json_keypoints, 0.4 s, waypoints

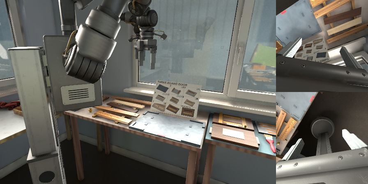R 379 -78 476, 0 0 -100, 0 -100 0, 110. L 539 334 464, 0 0 -100, 0 100 0, 110. Base. Camera 1 -796 593, 40 87 -30, 91 -42 0
{"right": {"points": [379.1, -78.1, 596.3, 379.0, -13.2, 476.3, 379.0, -143.2, 476.4]}, "left": {"points": [538.9, 334.3, 583.7, 538.8, 399.2, 463.7, 538.9, 269.2, 463.8]}, "base": [0.0, 0.0, 0.000]}

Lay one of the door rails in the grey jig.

{"right": {"points": [378.6, -79.4, 596.5, 378.5, -14.4, 476.5, 378.5, -144.4, 476.4]}, "left": {"points": [489.6, 420.1, 521.7, 484.6, 466.9, 401.7, 494.5, 373.4, 401.7]}}
